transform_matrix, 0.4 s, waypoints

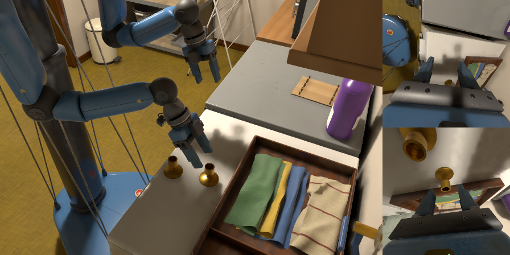R 508 -42 935, 53 0 -85, 1 100 0, 56. L 406 212 1022, 34 0 -94, 94 -1 34, 60. Base. Camera 760 -614 1610, -33 66 -67, 89 45 0
right matrix: -0.849 0.008 0.528 0.508 0.006 1.000 -0.005 -0.042 -0.529 -0.001 -0.849 0.935; gripper: 0.056
left matrix: 0.006 0.939 0.345 0.406 1.000 -0.006 0.000 0.212 0.002 0.345 -0.939 1.022; gripper: 0.060
base: 0.000 0.000 0.000

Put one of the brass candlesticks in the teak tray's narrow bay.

right matrix: -0.849 0.008 0.528 0.531 0.006 1.000 -0.004 -0.043 -0.528 0.000 -0.849 0.894
